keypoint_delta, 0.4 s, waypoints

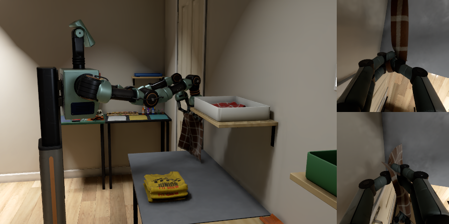R 189 358 1777, 20 97 15, -94 23 -24, 0, tips 0 -2 145, 12 4 146, -12 3 147. L 122 358 1939, 30 94 -14, -91 24 -34, 0, tips 0 0 143, 12 -4 147, -12 -4 147. Base. Camera 1413, 0 18 98, 100 -1 0

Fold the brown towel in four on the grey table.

R485514491484505498483502498t500525483i500481490m500478488 L485515493485502494486504493t500478486i500520489m500521488 B500500500
